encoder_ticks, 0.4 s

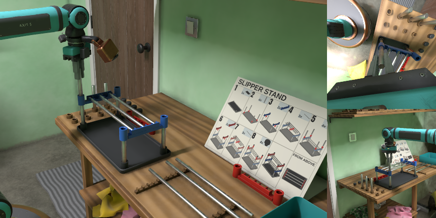R joints -30 -17 106 0 91 69, 422 213 251, 0 0 -100, 62 78 0, 15. Base. Camera 428 -1048 671, 23 88 -41, 97 -25 2
1702,1856,3254,2049,3082,2833,15,0,0,2048

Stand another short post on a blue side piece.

1705,1857,3254,2054,3083,2830,38,0,0,2048
